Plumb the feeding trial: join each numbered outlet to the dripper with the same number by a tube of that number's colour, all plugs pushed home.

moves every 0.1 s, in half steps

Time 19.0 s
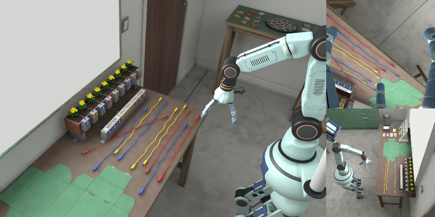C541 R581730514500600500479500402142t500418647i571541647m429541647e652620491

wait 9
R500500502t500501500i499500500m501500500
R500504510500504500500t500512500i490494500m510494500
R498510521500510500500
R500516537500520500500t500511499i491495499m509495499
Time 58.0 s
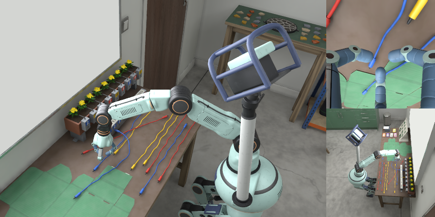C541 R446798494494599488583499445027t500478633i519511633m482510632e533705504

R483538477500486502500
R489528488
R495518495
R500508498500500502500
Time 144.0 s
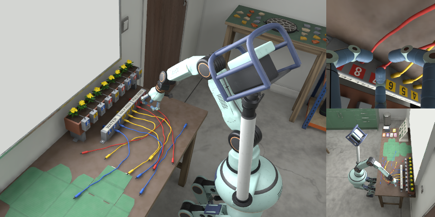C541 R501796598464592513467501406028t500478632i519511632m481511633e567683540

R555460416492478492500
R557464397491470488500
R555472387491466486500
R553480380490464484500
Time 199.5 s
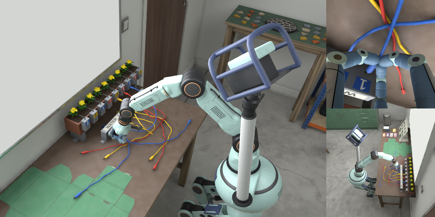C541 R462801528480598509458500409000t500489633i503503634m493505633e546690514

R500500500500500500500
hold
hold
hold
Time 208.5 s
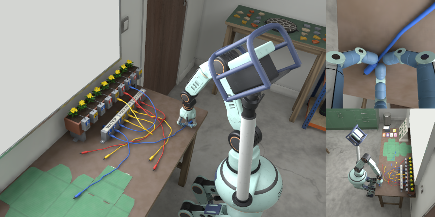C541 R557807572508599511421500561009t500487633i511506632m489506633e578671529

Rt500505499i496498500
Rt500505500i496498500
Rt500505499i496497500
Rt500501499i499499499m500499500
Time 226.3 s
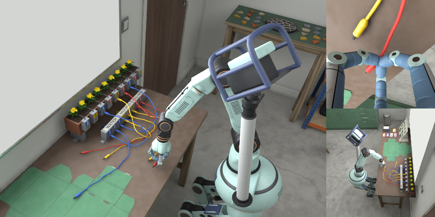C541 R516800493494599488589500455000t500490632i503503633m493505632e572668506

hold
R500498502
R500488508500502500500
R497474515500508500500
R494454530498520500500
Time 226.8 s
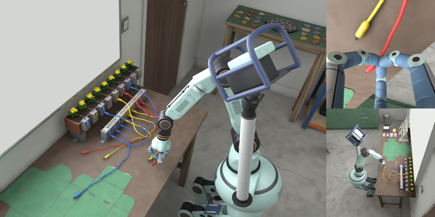C541 R515797495493599488588500452000t500490632i503503633m493505632e575667506

R491436543498532500500
R484426557498544500500
R474422567500554500500
R464428578500558500500
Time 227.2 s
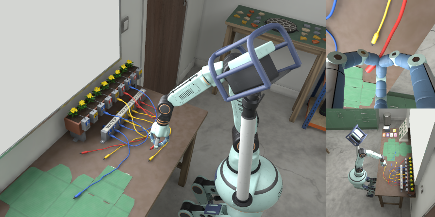C541 R512781507489599489568499427000t500490632i503503633m493505632e585663508

R457438581500558502500
R449448585500560502500
R441458585500560502500
R435472586500560502500
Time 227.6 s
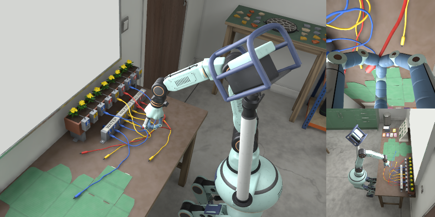C541 R500769526484599494529499404000t500490632i503503633m494505632e583664510

R431484585500558502500
R425492584500558502500
R422502581503556503500
R419512577503550503500
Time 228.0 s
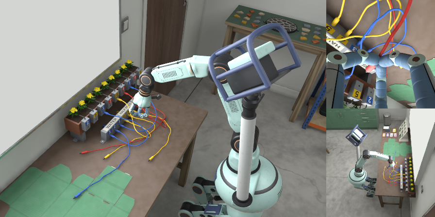C541 R484767544482598502486499401000t500490632i503503633m494505632e571670516

R417522576502540502500
R417530568502526502500
R422534556500516502500
R438532543
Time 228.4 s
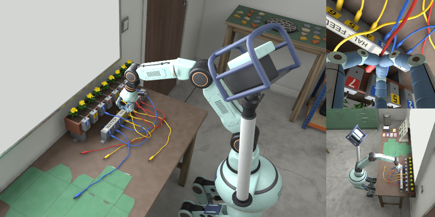C541 R467773559483598506464499407000t500490632i503503633m494505632e554684524

R453528529
R471518515
R485510507
R494504501502500502500
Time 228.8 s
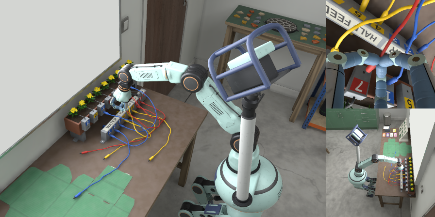C541 R459777564483598506464499407000t500490632i503503633m494505632e548692527

hold
R500500500500500502500
R500500500
hold
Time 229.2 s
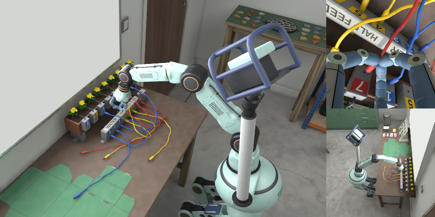C541 R459777564482598507464500407000t500490632i503503633m494505632e548692527

hold
R500504500504506507500
R498506502507512513500
R496504501505508511500
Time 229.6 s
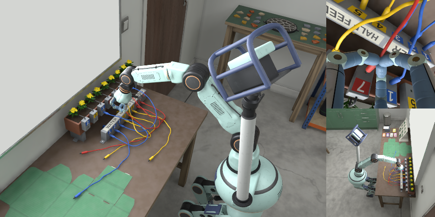C541 R459778564477597511459500409000t500490632i503503633m494505632e550690526

R492506502
R490506502
R492506502
R492504502
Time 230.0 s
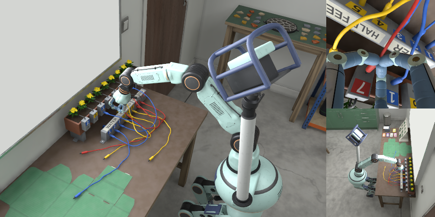C541 R457780564475596511459500409000t500490632i503503633m494505632e549690526

R492502502502500502500
R493500504503500505500
R493498504504500509500
R491498506504500509500
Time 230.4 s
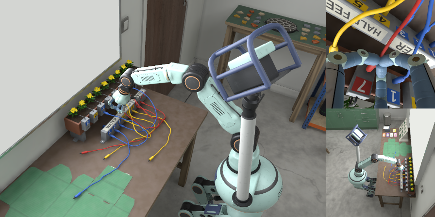C541 R455780565471595513459500409000t500490632i503503633m494505632e549690526

R489498507504500509500
R489500507504500509500
R487500507504500509500
R483500508504500507500
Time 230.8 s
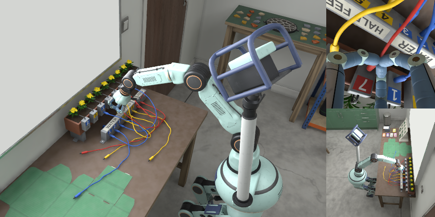C541 R455780566466593515458500409000t500490632i503503633m494505632e550689526

R481498508504500507500
R485498507503500505500
Rt500525477
hold
hold
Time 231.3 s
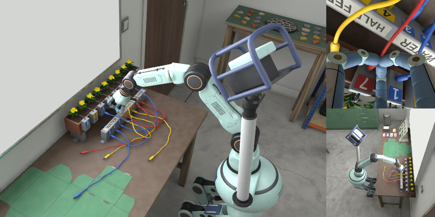C541 R454780566464592517458500409000t500490632i503503633m494505632e551688525

R496500501t500523480i472483464m525484468
R502500498500500500500t500511490i486491483m513491484
R503502497t500495498i507503497m495502497
R505502497t500489501i515508500m488506500
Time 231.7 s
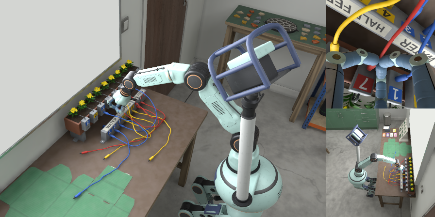C541 R454780566464592517458500409003t500487631i505504631m492506630e551688525

R507498496t500488501i518508500
R507494496i515507502
R513486493500498498500t500498500i506503501
R524476487500494498500i500500501
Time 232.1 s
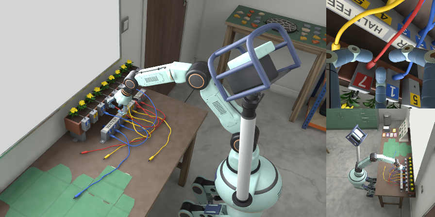C541 R456778564464592516459500409028t500478632i520511632m482511632e553686524

R543466474500486498500
R561458460499478496500
R576458446498464492500
R588464433497452488500
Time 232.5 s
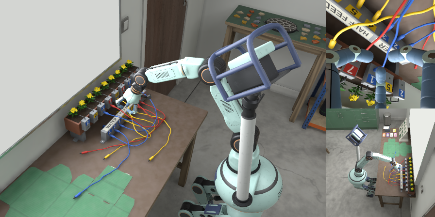C541 R471769554465593509480501402027t500478632i519511633m482511632e564675520

R594476424497446486500
R593488420497442486500
R592504418499440486500
R592518414501440485500
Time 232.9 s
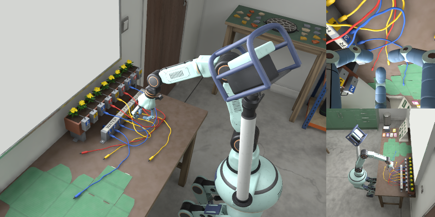C541 R491768537473596495522501403026t500478632i519510633m482511632e579666513

R584536416503440485500
R576552419503440485500
R565572426503444487500
R553584435504450489500
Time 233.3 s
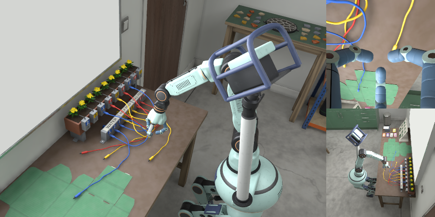C541 R508781520485598490561501421026t500478632i519510633m482511632e583664510

R537592447504460491500
R524590460503472495500
R512578473502484498500
R505560485500492500500
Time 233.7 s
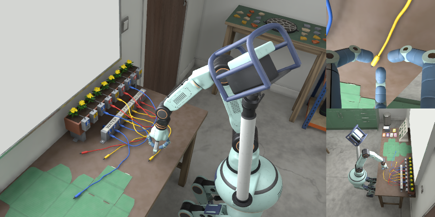C541 R512799512491599490575500434026t500478632i519510633m482511632e574668511

R500538492
R499520496500500500500
R500508498
R500502500
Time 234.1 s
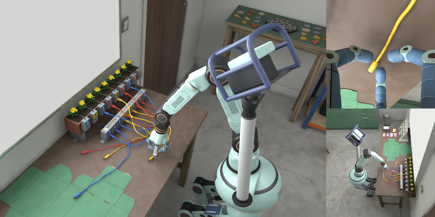C541 R512803511491599489575500434026t500478632i519510633m482511632e569670511

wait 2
R500500498
R499502494
R498504490
R498504490
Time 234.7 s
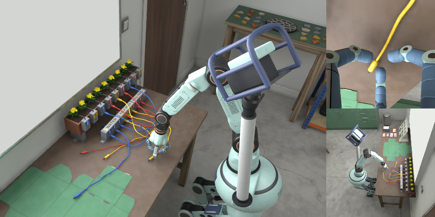C541 R512803510491599489575500434026t500478632i519510633m482511632e569670511

R498502490
R497502488
R495504489
R496506491
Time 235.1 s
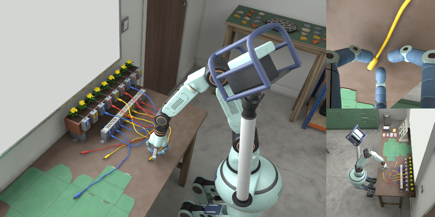C541 R512804507491599490575500434026t500478632i519510633m482511632e568671510

R498506492
R499506494
R499508496
R500510498
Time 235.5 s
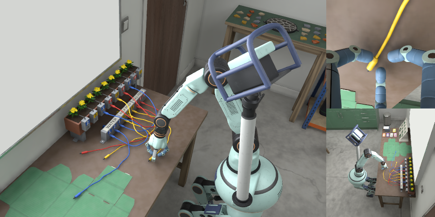C541 R511806506491599489575500434026t500478632i519510633m482511632e567672510

R500510500
R500510500
R500508500
R500500500
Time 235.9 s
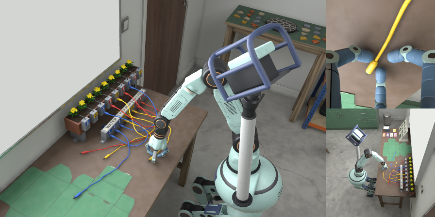C541 R511807506491599489575500434026t500478632i518510632m482511632e565672510

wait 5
Rt500501500i499500500m501499500
R500500502t500505500i496498500m504497500
hold
Rt500504500i496498500m504498500
Rt500504500i496498500m504498500
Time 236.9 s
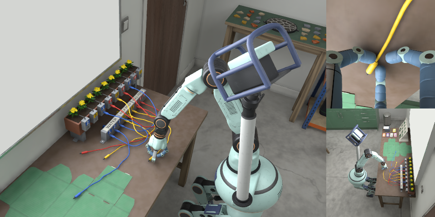C541 R511807506491599489575500434018t500483632i515509632m485508632e565672510

R500502500i496498500m504498500
Rt500504500i496497500m504498500
Rt500504500i496497500m504497500
Rt500499500i496497500m504497500
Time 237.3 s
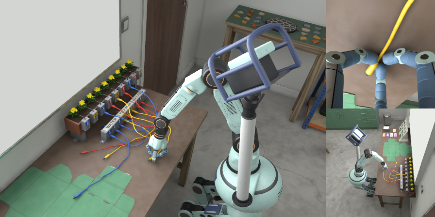C541 R511807506491599489575500434009t500487633i510506633m489507633e565672510

Ri496498500m505497500
Ri495498500m505496499
Ri495498500m505496499
Ri495497500m505496499
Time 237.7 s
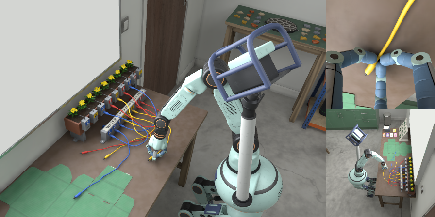C541 R511807506491599489575500434004t500485633i506503633m493505634e565672510

Ri495497499m505496499
Ri494497499m506496499
R500498500i497499498m503498497
R500494500t500512493i485492486m516491485
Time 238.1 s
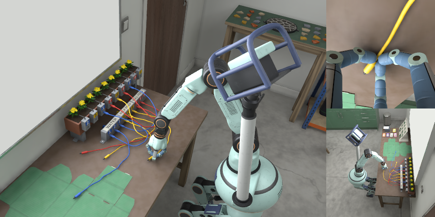C541 R511807506491599489575500434003t500484633i505501635m493503635e566672510

R500484500t500521485i475487471m526486470
R500474500t500519486i476488474m524487474
R500468500t500515490i480490481m519489481
R500470500t500513491i481491483m518490483
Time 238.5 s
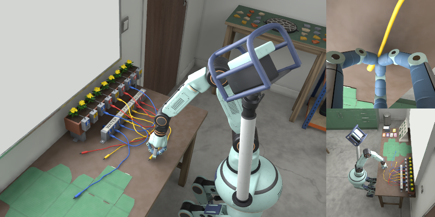C541 R511802506491599489575500434000t500487632i505501633m495502633e569670510

R498482500
hold
R500500500
hold
R500498502
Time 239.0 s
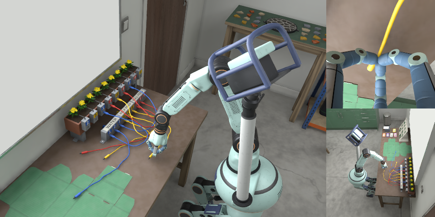C541 R511800506491599489575500434000t500487633i505501633m495503633e571669509

R502490510
R505480521500504500500
R507464539500512500500
R508450556498520502500
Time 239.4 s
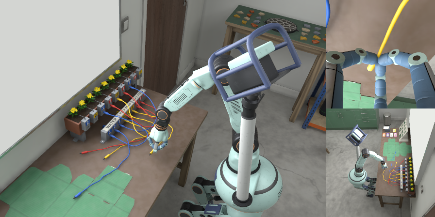C541 R512795511490599490572500431000t500487632i505501633m495503633e575667510

R512442573498528502500
R513438587498536502500
R511440596498540502500t500514490i479490481m519489481
R510446600498542502500t500517488i477488477m522487477
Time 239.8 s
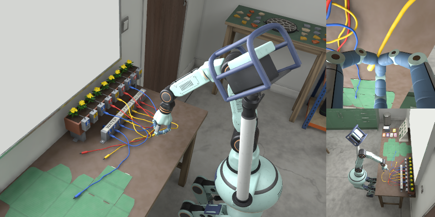C541 R514782529485598491553500415000t500487632i505501633m495503633e585663511

R509454603498542502500t500519485i474487472m524486472
R505458607499542504500t500521483i472486468m526485468
R504464608501540504500t500521482m527485467
R502470610501542504500t500521482i471485467m527484467
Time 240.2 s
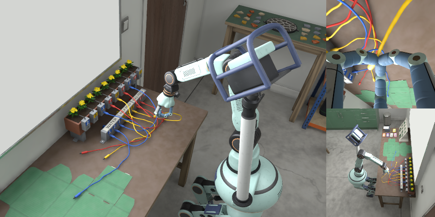C541 R516772553480598495524500403000t500488632i505501633m496502633e587663513

R500476611501542504500t500522482i471485466m528484466
R498478611501542504500t500522481i470485465m528484465
R495482614503542503500t500523480i470484464m529484464
R492486612503542503500i469484463m529483463
